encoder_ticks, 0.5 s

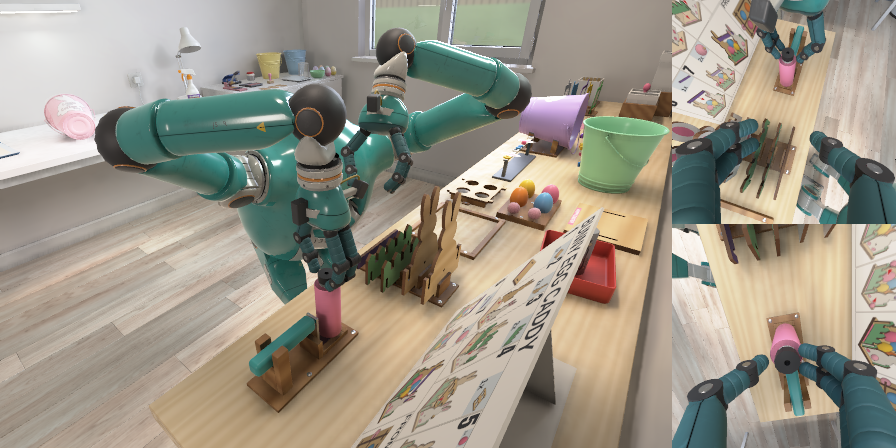R joints -8 139 66 93 124 -96 35, 494 -248 918, 0 0 -100, 99 17 0, 32, tips 0 -25 146, 12 24 147, -12 24 147. L joints 150 46 -58 109 -77 86 -46, 406 -91 996, 28 -43 -86, -86 -51 -2, 56, tips 0 37 145, 12 -36 146, -12 -35 147. Torso joints 228. Base. Camera 883 -472 1261, -73 46 -50, 55 84 -3
1961,3625,2802,3101,3460,951,2445,32,0,-25,146,12,24,147,-12,24,147,3757,2577,1393,3288,1174,3027,1520,56,0,37,145,12,-36,146,-12,-35,147,228,0,0,2048

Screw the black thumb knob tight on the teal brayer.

1903,3612,2883,3096,3433,924,1780,33,0,-26,146,12,23,147,-12,24,147,3759,2577,1393,3288,1175,3028,1520,56,0,37,145,12,-36,146,-12,-35,147,227,0,0,2048
